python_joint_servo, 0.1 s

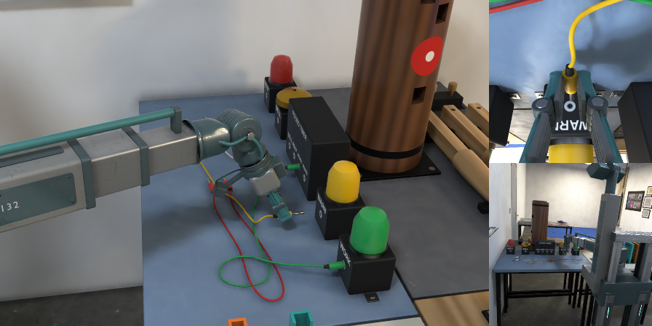R joints -23 87 79 79 -10 -64 24, 715 245 60, 42 1 -91, -2 100 0, 13. Torso joints 606. Base. Camera 470 -678 792, 15 83 -54, 99 -17 1
arm.servo_j([-0.403, 1.522, 0.079, 0.079, -0.174, -1.119, 0.424])
arm.gripper.move(0.013)
torso.move(0.606)
base.move(0.000, 0.000, 0.000)

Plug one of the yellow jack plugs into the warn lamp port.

arm.servo_j([-0.400, 1.514, 0.082, 0.082, -0.182, -1.114, 0.446])
arm.gripper.move(0.000)
